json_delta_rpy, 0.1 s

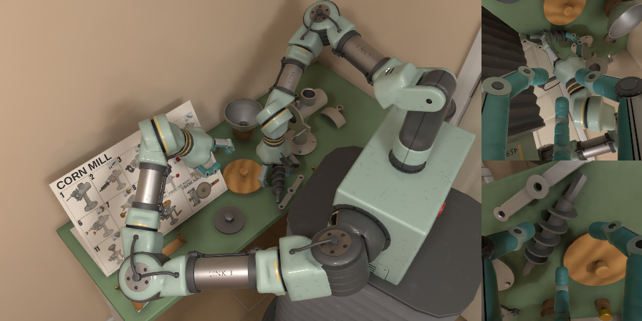R 364 -114 63, -4 -2 -100, 86 50 -5, 68, tips 0 -42 147, 37 21 147, -36 21 147. L 434 51 270, -17 -61 -77, 95 -30 3, 36, tips 0 26 146, 22 -13 146, -22 -13 146. Base. Camera -36 660 1227, 34 -51 -79, -83 -55 0

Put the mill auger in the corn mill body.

{"right": {"position": {"x": -0.7, "y": -1.0, "z": -6.7}}}
